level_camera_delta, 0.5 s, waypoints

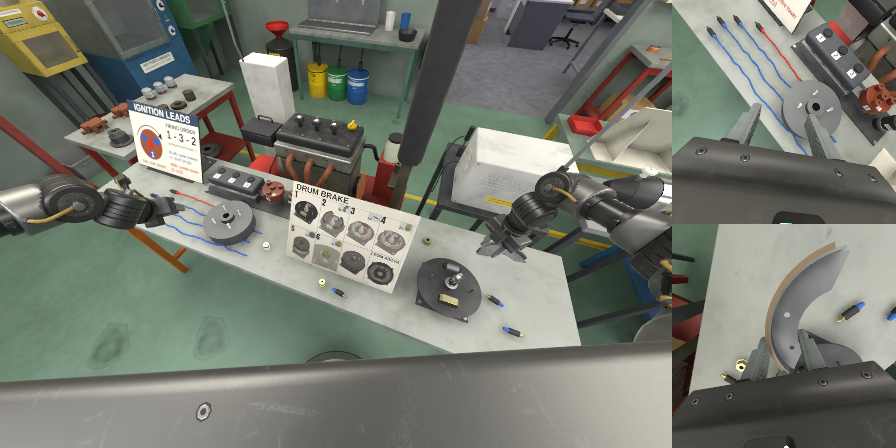R 522 664 379, 0 100 0, 32 0 -95, 38. L -521 540 442, -22 77 60, 94 0 34, 62. Base. Camera 786, 0 81 59, 100 0 0

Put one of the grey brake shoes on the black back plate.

R470482461500568500489 L500500500 B500500500
